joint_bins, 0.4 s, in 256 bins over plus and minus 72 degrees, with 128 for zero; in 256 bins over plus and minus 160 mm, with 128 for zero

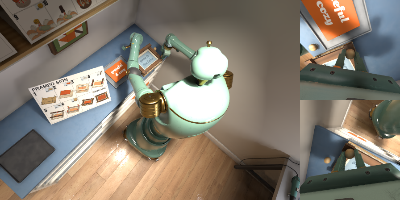R joints 51 25 -50 82 89 -121 -166, 518 -187 844, 0 0 -100, -92 40 0, 27. L joints 59 -5 -36 45 63 -114 143, 581 69 841, 0 0 -100, 97 -23 0, 27. Torso joints 348. Base. Camera -117 531 1986, 24 -36 -90, -39 -89 24

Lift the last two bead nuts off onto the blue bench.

132 130 127 132 136 121 135 0 129 128 132 135 132 116 135 0 128 128 128 128
